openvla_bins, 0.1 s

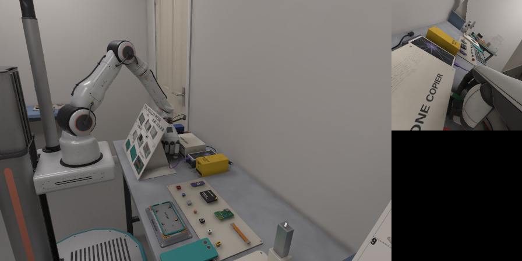R -127 156 1308, -3 95 30, 27 30 -91, 4, tips 24 49 154, 25 83 157, 9 64 89, -14 61 79, -31 59 72. Base. Camera 590, 4 -94 -33

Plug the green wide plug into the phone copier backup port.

127 128 128 128 135 130 11 128 126 128 128 128 128 128 128 128 128 128 128 128 128 128 128 128 128
